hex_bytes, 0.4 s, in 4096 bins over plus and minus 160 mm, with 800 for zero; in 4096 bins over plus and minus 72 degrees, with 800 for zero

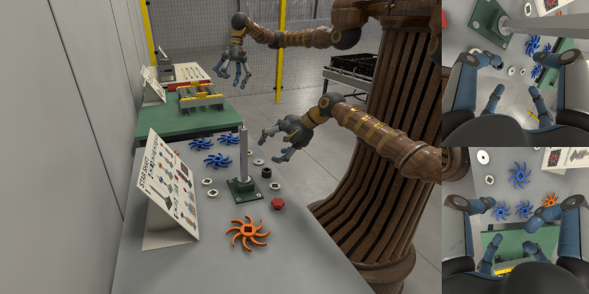R 29 297 1210, -21 96 -19, -88 -10 47, 82, tips 0 -67 179, 34 0 132, 0 34 132, -59 0 175. L 188 473 852, -53 74 43, -85 -48 -21, 95, tips 0 62 179, 52 0 179, 0 -52 179, -63 0 179. Base. Camera 669, -3 48 88, 100 6 0

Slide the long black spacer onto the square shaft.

6A27B8A1A7B77D54EA9488008008008008008008008008007B08008277BD50FB467D37E97E483B800800800800800800800800800800800800800800800
